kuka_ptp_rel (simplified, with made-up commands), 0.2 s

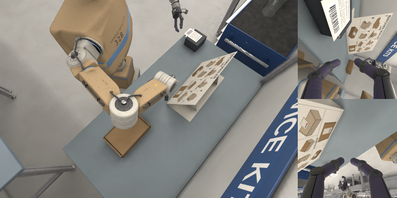R joints 106 42 -115 109 -45 19 -22, 376 -151 207, -3 50 -87, -100 -6 0, 13, tips 0 -15 146, 0 15 147. L joints 58 67 -115 74 25 55 -102, 388 332 122, 33 -89 -31, 32 -20 93, 31, tips 0 24 146, 0 -23 147. Torso joints 627. Base. Camera 371 -585 1049, -8 35 -93, 98 21 -1

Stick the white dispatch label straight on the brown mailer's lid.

R: PTP_REL {A1 0.07, A2 0.50, A3 -0.06, A4 0.41, A5 0.02, A6 -0.09, A7 -0.16}
R: GRIP(13.6)
L: PTP_REL {A1 0.50, A2 0.29, A3 -0.48, A4 0.85, A5 -0.30, A6 -0.52, A7 -0.43}
L: GRIP(31.3)
SET_base({forward 16.8, left 36.8, turn_left 1.76})
